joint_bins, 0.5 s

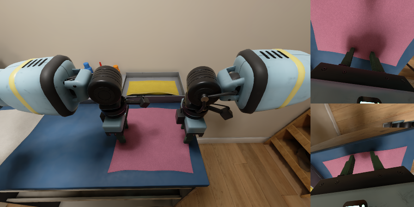R joints 138 31 -107 116 -82 76 -9, 442 -108 14, 1 0 -100, -100 0 -1, 46. L joints 128 34 -96 115 93 -85 -8, 445 112 14, 0 0 -100, -100 -1 0, 46. Torso joints 335. Base. Head 0 45. Camera 218 0 388, 71 0 -71, 0 -100 0

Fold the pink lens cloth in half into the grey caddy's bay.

128 128 128 127 128 128 128 91 128 128 128 128 128 128 128 89 128 128 128 128 128 128
